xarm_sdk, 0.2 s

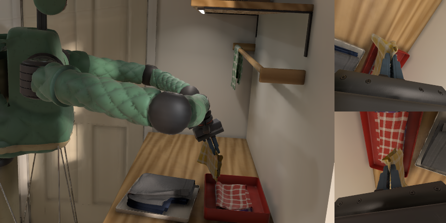R 747 -188 1007, 40 -1 -92, -92 0 -40, 5. L 751 -19 1009, 40 -1 -92, 92 0 40, 4. Base. Camera 250 -1641 1529, 19 95 -23, 98 -18 5
right.set_servo_cartesian([746.8, -188.4, 1007.5, -156.5, -0.5, -90.3])
right.set_gripper_position(39)
left.set_servo_cartesian([750.8, -19.0, 1008.6, 156.7, 0.6, 89.5])
left.set_gripper_position(28)
base.move(0.0, 0.0, 0.0)

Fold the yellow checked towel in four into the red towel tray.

right.set_servo_cartesian([744.8, -218.6, 1008.6, -154.5, -0.3, -96.3])
right.set_gripper_position(50)
left.set_servo_cartesian([762.8, -50.8, 1008.8, 154.1, 0.1, 83.5])
left.set_gripper_position(49)
base.move(-0.1, -0.1, 0.0)
